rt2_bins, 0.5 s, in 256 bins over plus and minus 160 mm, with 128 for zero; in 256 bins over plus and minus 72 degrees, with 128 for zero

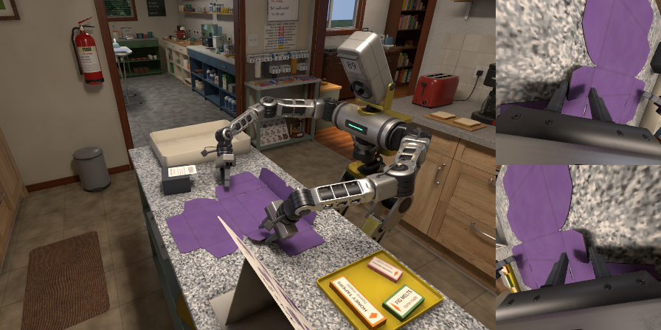R 631 -167 872, 25 51 -82, -1 -85 -53, 40. L 636 172 871, 24 -51 -82, -1 -85 53, 40. Base. Camera 1037 826 1529, -41 -78 -47, -89 46 -1

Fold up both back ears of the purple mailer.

0 128 150 150 128 128 128 162 128 106 149 128 128 128 161 128 128 128
